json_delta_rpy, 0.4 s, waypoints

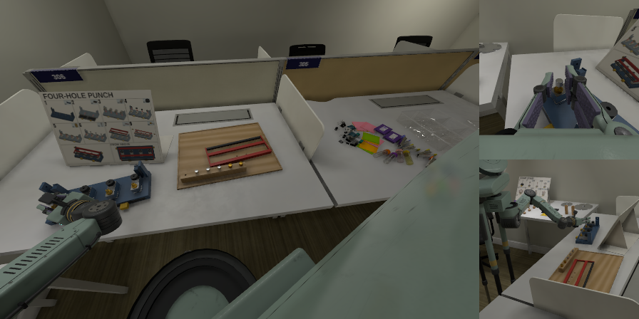R 735 338 84, 72 67 -18, 69 -72 7, 21. Base. Head -32 48. Camera 223 -42 545, 57 -36 -74, -53 -85 0

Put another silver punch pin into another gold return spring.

{"arm": {"position": {"x": 0.0, "y": -1.2, "z": 20.3}}, "base": {"forward": 0.1, "left": 0.1, "turn_left": 0.0}}
